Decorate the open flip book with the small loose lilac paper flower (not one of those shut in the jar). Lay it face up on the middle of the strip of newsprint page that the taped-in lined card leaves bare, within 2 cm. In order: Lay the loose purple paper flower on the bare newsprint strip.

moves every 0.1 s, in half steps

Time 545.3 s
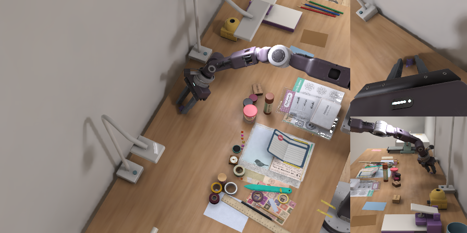C560 R467888479444579474458500591040e557807477

hold
hold
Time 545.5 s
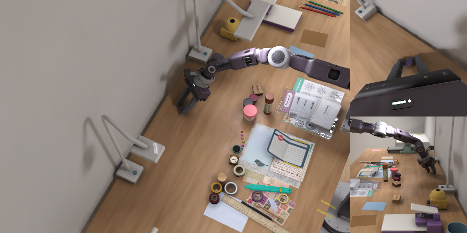C560 R467889479444579474458500591040e557809477

hold
R500500500500500500486
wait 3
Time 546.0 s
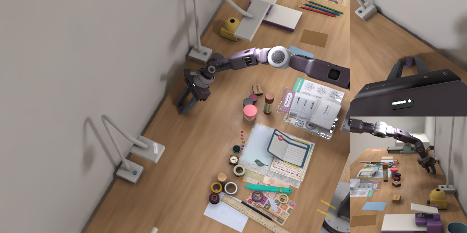C560 R467889479444579474458500591039e557809477

hold
hold
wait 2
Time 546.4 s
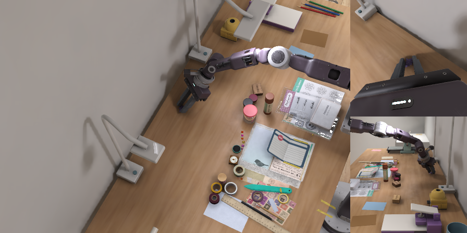C560 R467889479444579474458500591026e557809477

R500490500
R498478500
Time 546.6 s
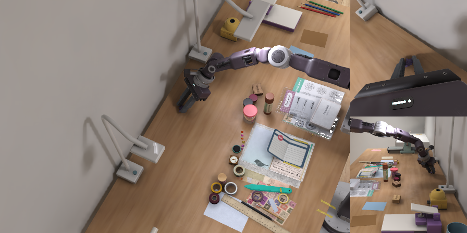C560 R467887479444579474458500591026e557808477

R500470500
R500472500
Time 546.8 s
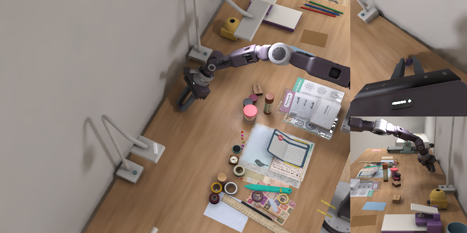C560 R467884479444579474458500591026e557805478

R500480500
hold
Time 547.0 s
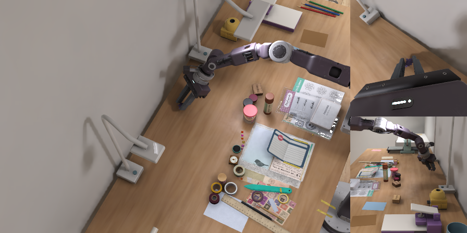C560 R467883479444579474458500591026e558803478

hold
hold
R497498486498500504500
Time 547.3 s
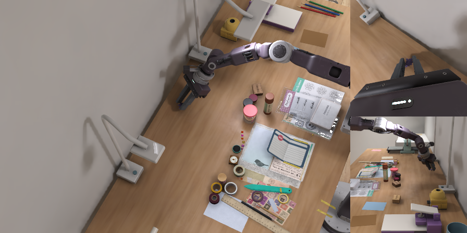C560 R467883479444579474458500591026e558803478

R492496466497500510500
R491496440495500514500
